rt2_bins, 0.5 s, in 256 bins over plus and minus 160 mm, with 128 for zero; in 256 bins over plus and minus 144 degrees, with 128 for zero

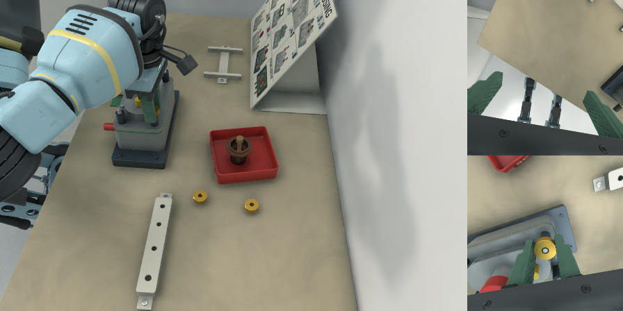R 408 -344 124, 2 -1 -100, -46 -89 0, 26. L 472 82 233, 0 0 -100, 0 -100 0, 110. Base. Camera 337 -944 661, 26 61 -75, 94 -33 5

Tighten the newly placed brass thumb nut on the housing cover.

0 128 128 128 128 128 71 255 128 128 128 128 128 128 0 128 128 128
